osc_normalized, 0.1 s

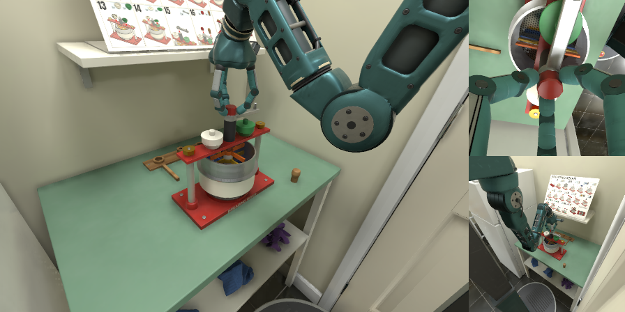R 415 84 1057, -1 1 -100, -99 14 1, 26, tips 0 -19 152, 21 12 152, -18 11 152. Base. Camera 1 360 1237, 68 -50 -53, -55 -83 6

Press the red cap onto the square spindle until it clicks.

[-0.002, 0.000, 0.054, 0.000, 0.000, 0.000, 0.38, 0.000, -0.024, 0.000, 0.027, 0.020, 0.000, -0.027, 0.020, 0.000, 0.000, 0.000, 0.000]
